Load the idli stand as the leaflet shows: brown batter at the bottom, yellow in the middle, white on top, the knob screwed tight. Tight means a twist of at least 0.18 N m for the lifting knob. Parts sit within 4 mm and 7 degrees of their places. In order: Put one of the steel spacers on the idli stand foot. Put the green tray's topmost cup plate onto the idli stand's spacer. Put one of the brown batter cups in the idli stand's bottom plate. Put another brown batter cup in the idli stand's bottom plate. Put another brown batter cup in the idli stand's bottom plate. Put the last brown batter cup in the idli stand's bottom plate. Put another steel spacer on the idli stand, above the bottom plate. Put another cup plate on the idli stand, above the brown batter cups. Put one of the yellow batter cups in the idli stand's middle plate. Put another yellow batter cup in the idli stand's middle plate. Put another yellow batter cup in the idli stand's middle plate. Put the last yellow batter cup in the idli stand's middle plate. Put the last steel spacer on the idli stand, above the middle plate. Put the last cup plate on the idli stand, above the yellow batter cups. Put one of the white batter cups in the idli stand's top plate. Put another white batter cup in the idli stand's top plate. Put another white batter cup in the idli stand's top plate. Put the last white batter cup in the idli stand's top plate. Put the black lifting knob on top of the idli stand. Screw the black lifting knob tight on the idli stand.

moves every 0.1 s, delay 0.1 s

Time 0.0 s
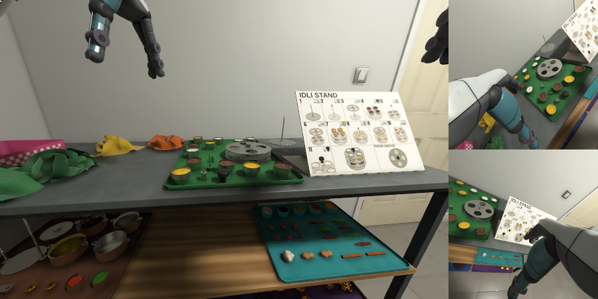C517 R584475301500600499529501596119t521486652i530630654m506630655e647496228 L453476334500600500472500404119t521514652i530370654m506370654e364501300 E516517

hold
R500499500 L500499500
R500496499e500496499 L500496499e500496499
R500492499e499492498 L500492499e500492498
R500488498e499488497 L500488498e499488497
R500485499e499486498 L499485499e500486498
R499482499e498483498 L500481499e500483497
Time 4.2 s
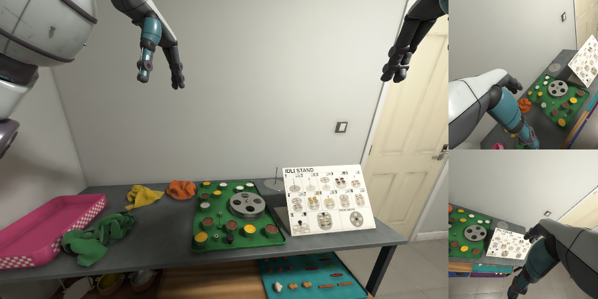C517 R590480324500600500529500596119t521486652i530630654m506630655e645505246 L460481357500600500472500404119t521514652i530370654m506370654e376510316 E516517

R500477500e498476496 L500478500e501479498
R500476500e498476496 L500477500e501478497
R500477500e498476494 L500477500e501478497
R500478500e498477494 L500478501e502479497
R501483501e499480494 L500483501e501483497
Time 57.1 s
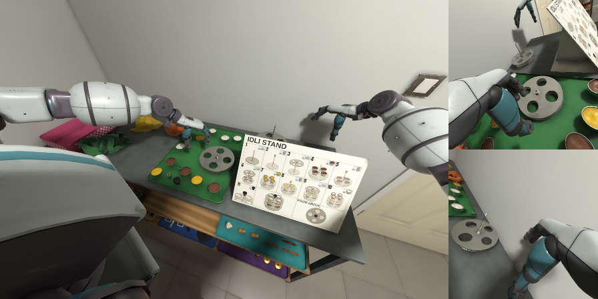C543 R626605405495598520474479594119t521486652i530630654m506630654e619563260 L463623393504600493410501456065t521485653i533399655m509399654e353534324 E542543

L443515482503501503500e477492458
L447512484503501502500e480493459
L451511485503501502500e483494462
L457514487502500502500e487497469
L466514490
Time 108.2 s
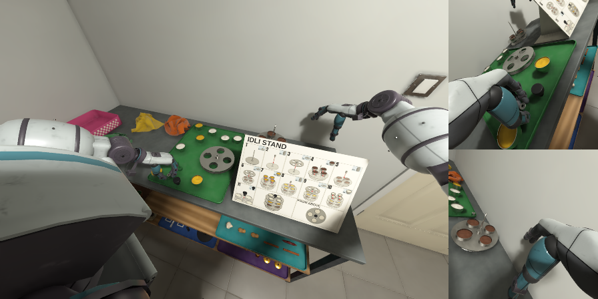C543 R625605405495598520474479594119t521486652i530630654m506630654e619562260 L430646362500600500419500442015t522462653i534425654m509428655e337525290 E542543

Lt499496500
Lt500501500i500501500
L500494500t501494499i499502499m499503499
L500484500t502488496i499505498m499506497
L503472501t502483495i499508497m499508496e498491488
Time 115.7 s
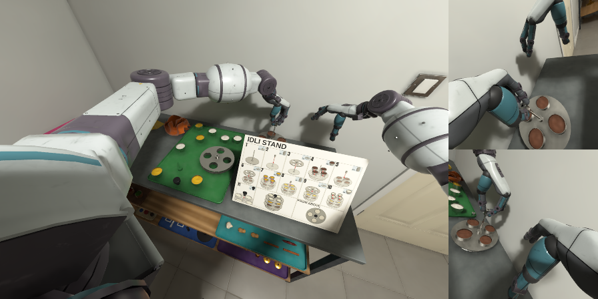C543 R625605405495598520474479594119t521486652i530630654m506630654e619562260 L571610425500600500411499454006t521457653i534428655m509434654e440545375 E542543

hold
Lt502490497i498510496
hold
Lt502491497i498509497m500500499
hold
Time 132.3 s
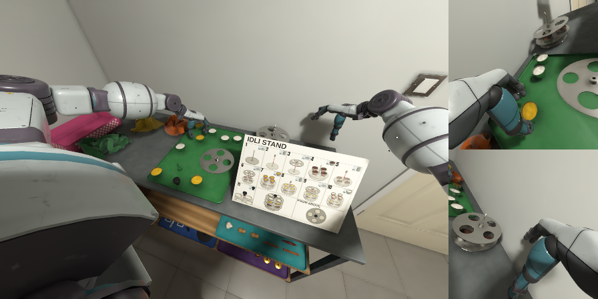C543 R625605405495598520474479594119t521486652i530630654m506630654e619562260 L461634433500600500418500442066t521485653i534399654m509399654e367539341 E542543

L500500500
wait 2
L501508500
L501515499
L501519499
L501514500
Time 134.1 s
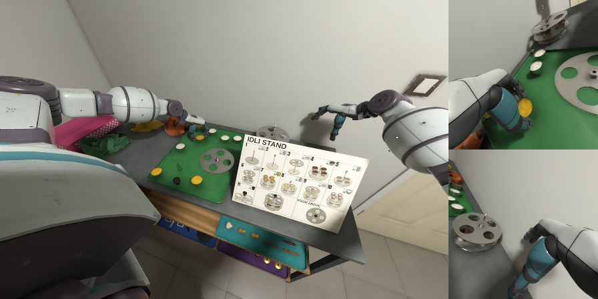C543 R625605405495598520474479594119t521486652i530630654m506630654e619562260 L461641433500600500418500442048t521477654i534407654m509408654e369540343 E542543

Lt501487497i499505499m500504498
Lt501484497i499508499m500507498
L500499500
L502491500t501485498i499510499m500509499
L505481499
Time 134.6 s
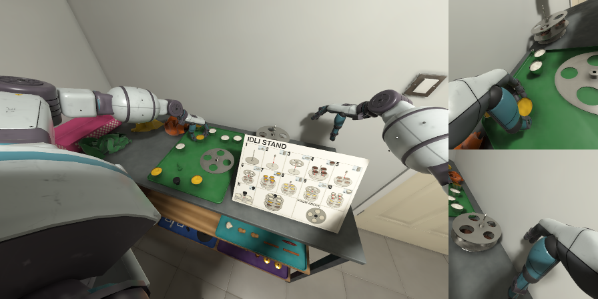C543 R625605405495598520474479594119t521486652i530630654m506630654e619562260 L461641433500600500418500442046t521474653i534407654m509407654e369540343 E542543

L515475499t501484497
L527475497
L540477497
L548480496
L553481496e522505519
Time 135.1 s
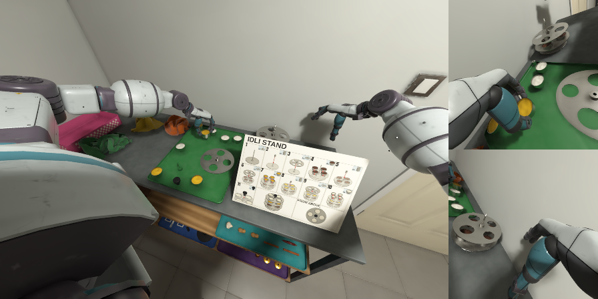C543 R625605405495598520474479594119t521486652i530630654m506630654e619562260 L473629432500600500418500442046t521475653i534408655m509408654e370540344 E542543

L554481496e526503521
L555480496
L554482495
L554482495
L554480496
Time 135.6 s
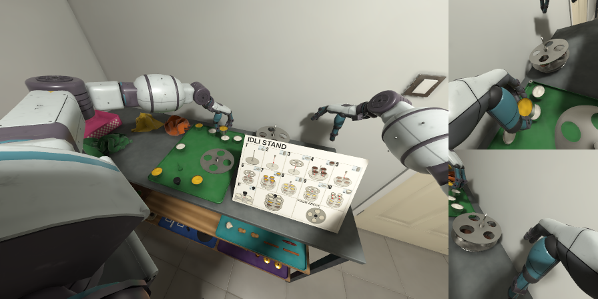C543 R625606405495598520474479594119t521486652i530630654m506630654e619562260 L500621430500600500418500442046t521475653i534408655m509408654e383543354 E542543

L554481495
L554481495
L554481495e539500520
L555481496e540498519
L555481496
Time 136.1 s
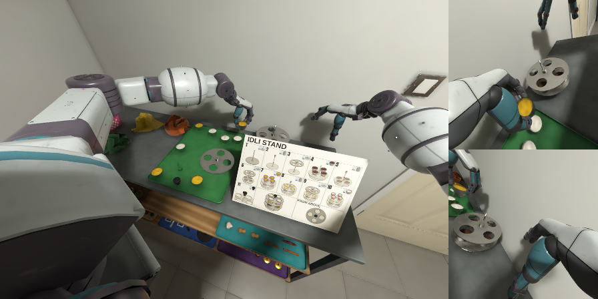C543 R625605405495598520474479594119t521486652i530630654m506630654e619562260 L527611427500600499419500442046t521474653i534408655m509408654e400545364 E542543

L554481495
L554480495
L554481495
L554482495e548495512
L554481496e548492510
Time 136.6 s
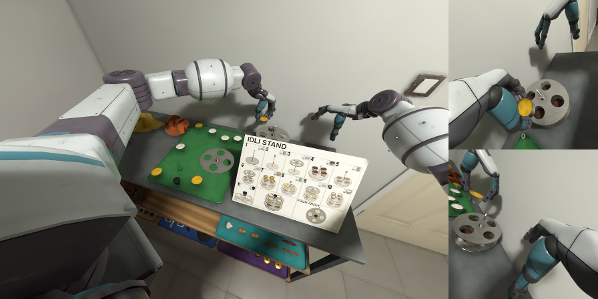C543 R625605405495598520474479594119t521486652i530630654m506630654e619562260 L554602425500600499418500442046t521474653i534408655m509408654e422544372 E542543

L554480496
L554485495
L550499496
L543516497
L527534498e526512500
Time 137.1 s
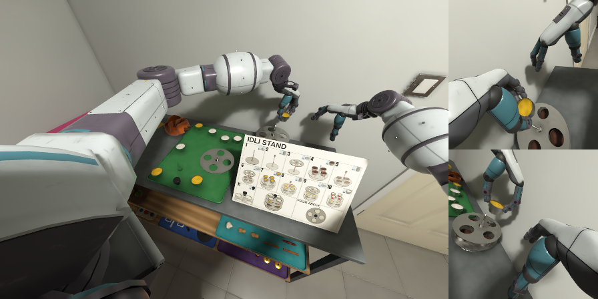C543 R625605405495598520474479594119t521486652i530630654m506630654e619562260 L580597423500600499418499442046t521474653i534408655m509408654e447542376 E542543

L512542499e512515499
L501542501e502516499
L498536500e500515498
L498527500
L500519499
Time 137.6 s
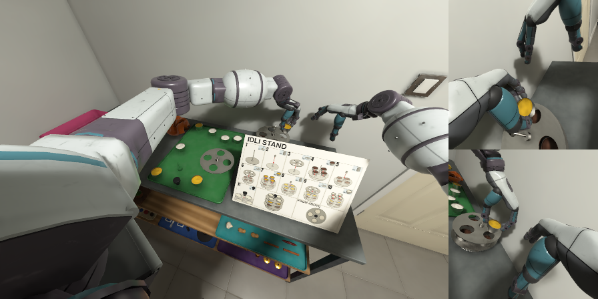C543 R625605405495598520474479594119t521486652i530630654m506630654e619562260 L586615423500600500418500442046t521474653i534408655m509408654e454549375 E542543

L500511500
L500506500
hold
hold
hold
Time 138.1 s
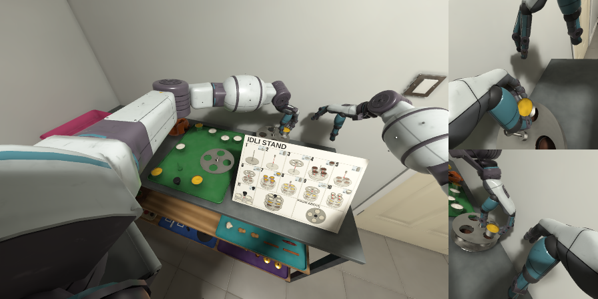C543 R625605405495598520474479594119t521486652i530630654m506630654e619562260 L586620423500600500418500442046t521474653i534408655m509408654e454552374 E542543

hold
hold
L499505500
L498510500
L498515500
L499514500
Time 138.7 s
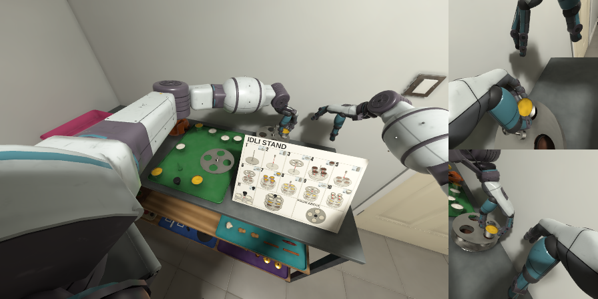C543 R625605405495598520474479594119t521486652i530630654m506630654e619562260 L585622423500600500418500442046t521474653i534408655m509408654e454553374 E542543

L500514500
L500512500500500501500
L501508500500500503500
L502504500501500505500
L502502499501500505500t502484497m499508497
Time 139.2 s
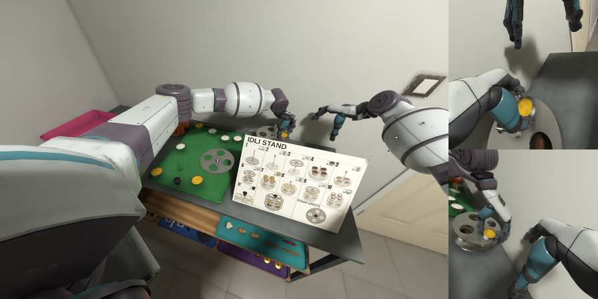C543 R626605405495598520474479594119t521486652i530630654m506630654e619562260 L585628423498600500418499442046t521474653i534408655m509408654e456556374 E542543

L502503499501500504500
hold
hold
hold
Lt501492499i500505499m500504499
Lt499500500i500501500m500501500
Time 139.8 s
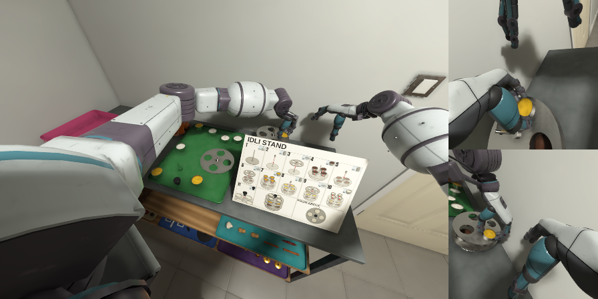C543 R626605405495598520474479594119t521486652i530630654m506630654e619562260 L586628423493600501419495442046t522475653i534408655m508409654e459555374 E542543

Lt500501500i500499500m500499500
hold
Lt500500499i500499500m500499500
Lt500501500i500499500m500499500
Lt500505500i500495500m500495500
Lt500510500i499491500m500491500
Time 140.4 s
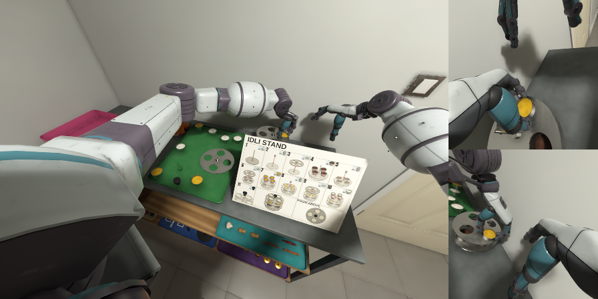C543 R625605405495598520474479594119t521486652i530630654m506630654e619562260 L586629423493600501419495442050t521477653i534406655m508407654e459555374 E542543

Lt500511500i500493500
Lt500509500i500497500m501496500
Lt500502500
Lt500498500
L500499500
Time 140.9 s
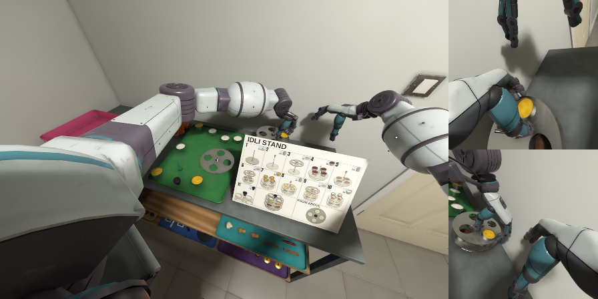C543 R625605405495598520474479594119t521486652i530630654m506630654e619562260 L585629423493600501419495442069t521489653i534398655m509399654e459555374 E542543

L500498500
L500488500e499492502
L500473500t500499500e498485503
L497457499e493480503
L491450497e487478503
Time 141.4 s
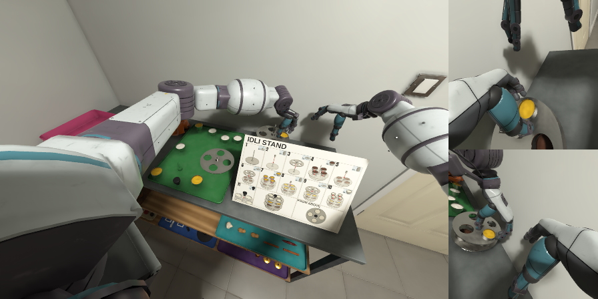C543 R625605405495598520474479594119t521486652i530630654m506630654e619562260 L585624422493600501419495442067t521486653i534398655m509399654e458552374 E542543

L478453495e476479503
L464464492
L452477490499501500500
L446491489
L442503489499502500500
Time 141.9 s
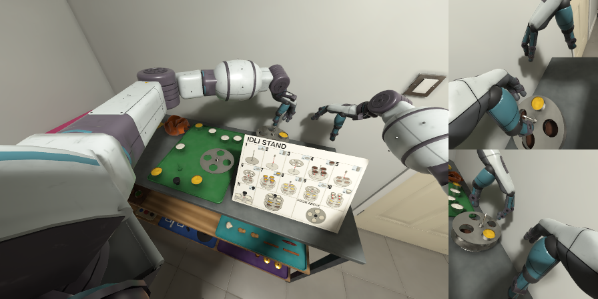C543 R625605405494598520474479594119t521486652i530630654m506630654e619562260 L573604420494600502418496442066t522485653i534398655m509399654e443543375 E542543

L442509488499502500500e442499489
L443510488499502500500e443497487
L443510487e444497484
L442512487498502500500e444500481
L443510488e447498479
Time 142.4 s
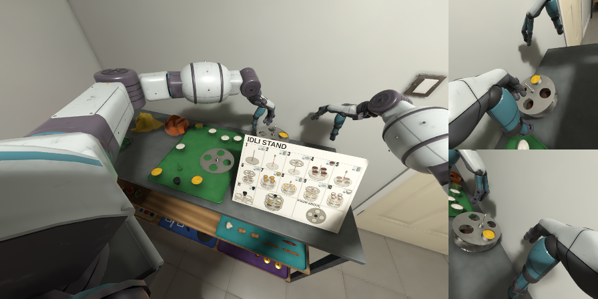C543 R625605405494598520474479594119t521486652i530630654m506630654e619562260 L544606414494600502417496445066t522485653i534398655m509399654e414543370 E542543

L443510489499502499500
L443511488
L443510488499502500500
L444510486499502500500
L444511485499502500500
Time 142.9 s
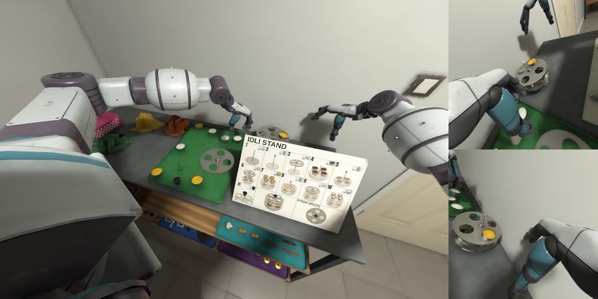C543 R625605405495598520474479594119t521486652i530630654m506630654e619562260 L516611408496600502415497447066t522485653i534398655m509399654e388542357 E542543

L444510484499502499500
L444510483
L445510481499502499500
L446510479
L447510478499502500500e464489459
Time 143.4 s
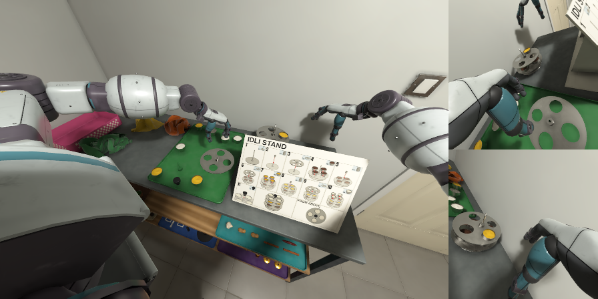C543 R625605405495598520474479594119t521486652i530630654m506630654e619562260 L488616400497600502413498450066t522485653i534398655m509399654e365537339 E542543

L448510476499502500500e465490456
L448510476499502499500
L447511476
L447509477499501500500
L447509477499502500500e477487455
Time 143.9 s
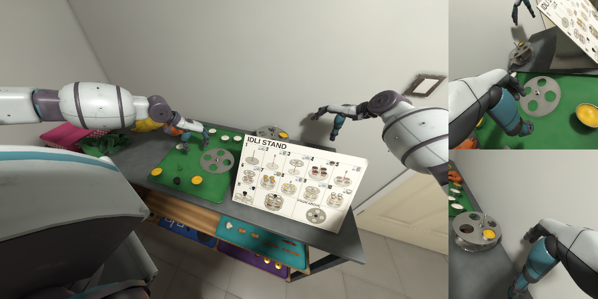C543 R625605405494598520474479594119t521486652i530630654m506630654e619562260 L462621388498600501412499453066t522485653i534398655m509399654e349530317 E542543

L448510476e479491454
L448510476499502499500e481493453
L447511476e483494452
L449510478e485498453
L453510479499501500500
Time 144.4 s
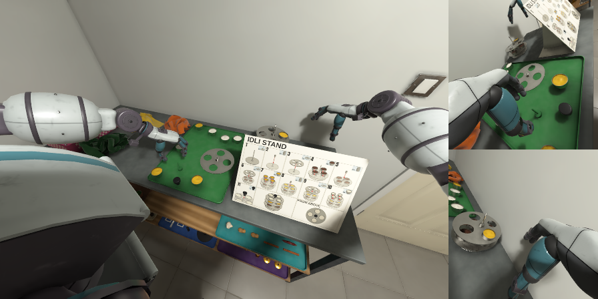C543 R625605405494598520474479594119t521486652i530630654m506630654e619562260 L435626376499600501410500455066t522485653i534398655m509399654e338525294 E542543

L459511481
L465513484499501500500
L475514489
L485514494
L494511497
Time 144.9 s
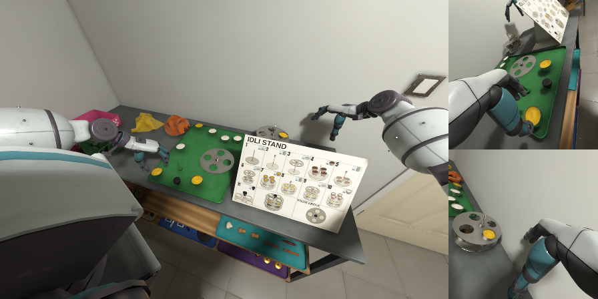C543 R625605405495598520474479594119t521486652i530630654m506630654e619562260 L416631367500600500410500457066t522485653i534398655m509399654e333527276 E542543

L498506499
L499502500
hold
hold
hold
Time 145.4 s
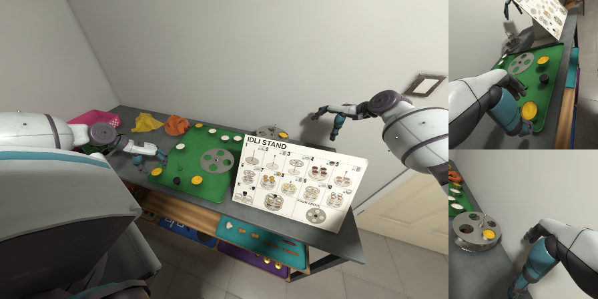C543 R625605405495598520474479594119t521486652i530630654m506630654e619562260 L414634366500600500410500457066t522485653i534398655m509399654e333528276 E542543

hold
L501508500
L502516499
L501519499
L500515500
L500508500
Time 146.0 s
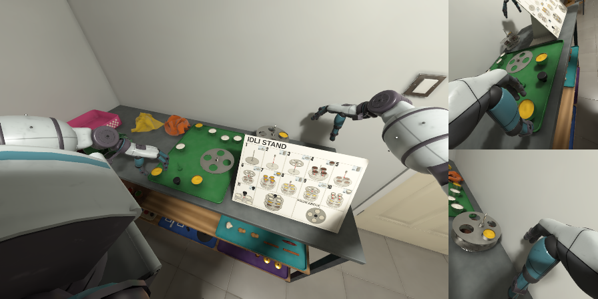C543 R625605405495598520474479594119t521486652i530630654m506630654e619562260 L415639366500600500410499457066t522485653i534398655m509399654e334529278 E542543

hold
hold
L500500500
hold
hold
Lt500496500i500503500m500503501
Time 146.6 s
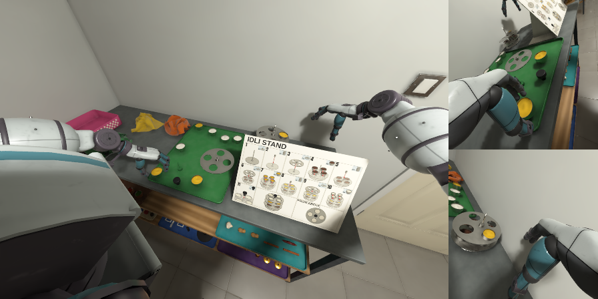C543 R625605405495598520474479594119t521486652i530630654m506630654e619562260 L415641366500600500410500457066t522485653i534398655m509399654e334529279 E542543

Lt500493500i500507500m500506501
Lt500490500i500510500m500509500
Lt500490500i500511500
Lt500497500i500502500m500502500
Lt500491499i499503499m500504499
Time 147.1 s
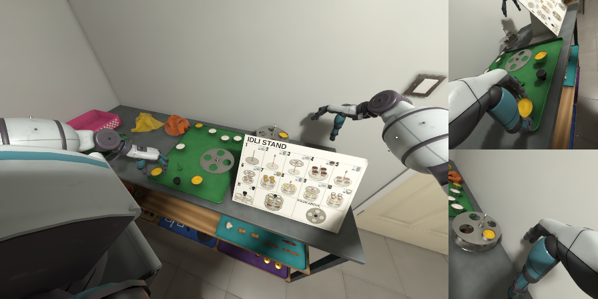C543 R625605405495598520474479594119t521486652i530630654m506630654e619562260 L415641366500600500410500457049t522477653i534407655m509407654e334529279 E542543

Lt501485497i499506498m499507498
Lt501484497i499508498
L500495500t502483497i499510499m500509498
L500484500t501484497
L503472501e498495488
L507463502
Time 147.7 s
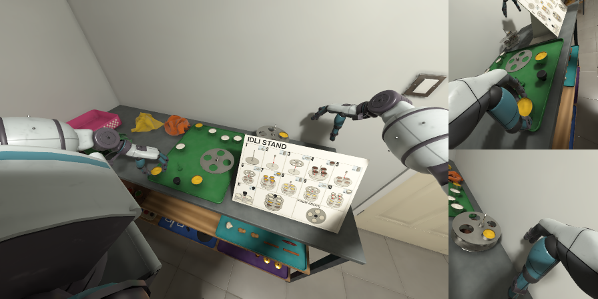C543 R625605405495598520474479594119t521486652i530630654m506630654e619562260 L415639366500600500410499457046t522475653i533408655m509409654e334528278 E542543

L518464507500499500500
L533470514500497500500
L547480521500495500500
L554490524500494500500e513493549
L556495525500494500500e515501552
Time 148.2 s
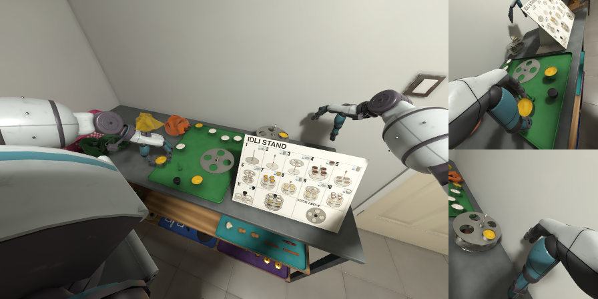C543 R625605405495598520474479594119t521486652i530630654m506630654e619562260 L426623371499600500412499453046t521475653i534408655m509409654e336522284 E542543

L556497524500494499500e517507552
L556496523501493499500e520511551
L556497523501493500500e520516549
L556496524501493500500e525520550
L556496525501492500500e527520549
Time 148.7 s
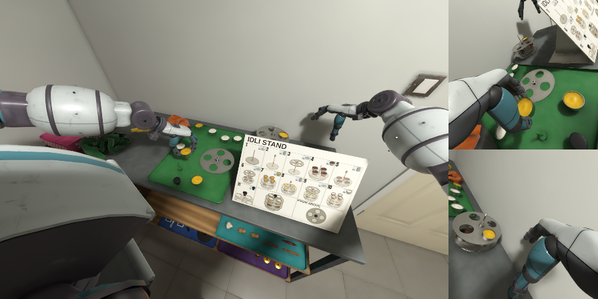C543 R625605405495598520474479594119t521486652i530630654m506630654e619562260 L454622383499600499418499443046t521475653i534408655m509409654e345526310 E542543

L556497524501492500500e529519548
L556497524501492500500e533519548
L556496525501492500500
L555497524501492500500
L555496524501493500500
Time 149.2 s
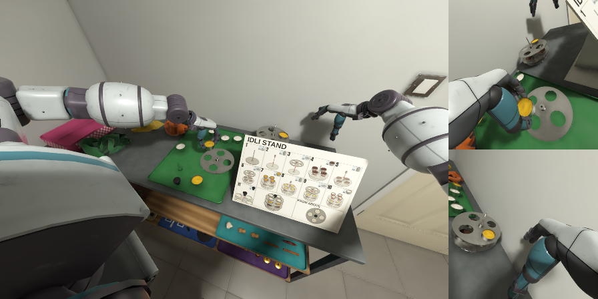C543 R626605405495598520474479594119t521486652i530630654m506630654e619562260 L482621395500600499426499433046t521475653i534408655m509409654e361536334 E542543

L556496524501493500500
L556497524501492500500
L556497525501492500500
L555497525501492500500
L555496525501493500500e553509531
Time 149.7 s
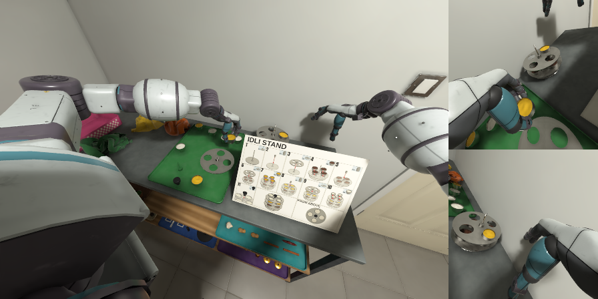C543 R625605405495598520474479594119t521486652i530630654m506630654e619562260 L507619405500600499435499424046t521475653i534408655m509409654e384543355 E542543

L555497524501493500500e556506529
L556496525501494501500
L554497524501494501500
L551496523501494500500
L545498520502495500500e548504514
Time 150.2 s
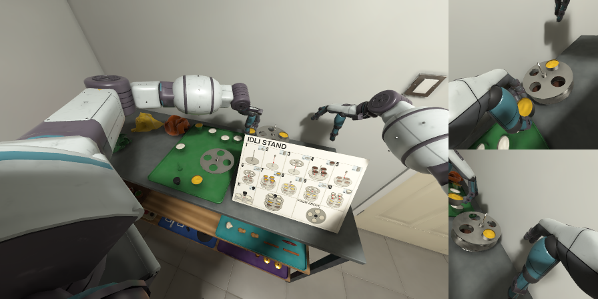C543 R625605405495598520474479594119t521486652i530630654m506630654e619562260 L538617418500600499445499416046t521475653i534408655m509409654e412547368 E542543

L539499517502496500500e544502511
L529503513
L519506509501498500500
L509508505
hold
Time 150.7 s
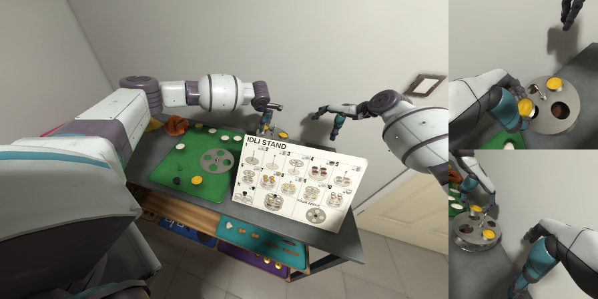C543 R625605405495598520474479594119t521486652i530630654m506630654e619562260 L556618426500600499451499413046t521475653i534408655m509409654e431549373 E542543

L500500502
hold
hold
hold
L499505500
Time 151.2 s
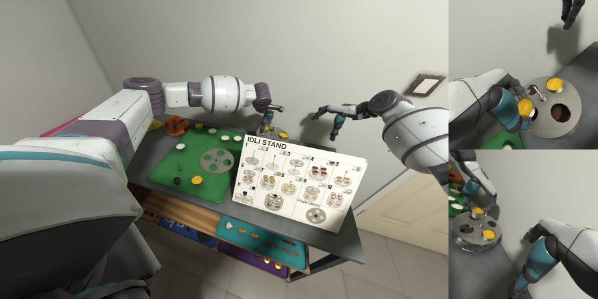C543 R625605405495598520474479594119t521486652i530630654m506630654e619562260 L557619427500600500451500413046t521475653i534408655m509409654e432550373 E542543

L498511500
L498515500
L499515500
L500514500
L500512500
